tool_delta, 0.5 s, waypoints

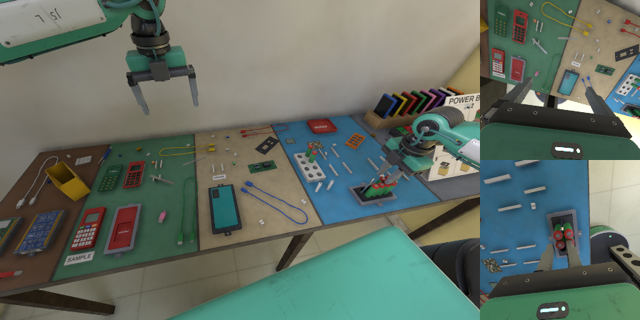R 474 470 371, -1 100 2, 19 2 -98, 27. L -172 239 415, 0 100 0, 94 0 33, 110. Base. Camera 559, 0 73 69, 100 0 0

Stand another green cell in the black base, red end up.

R498497480498501500498 L500500500500500500500 B500501500
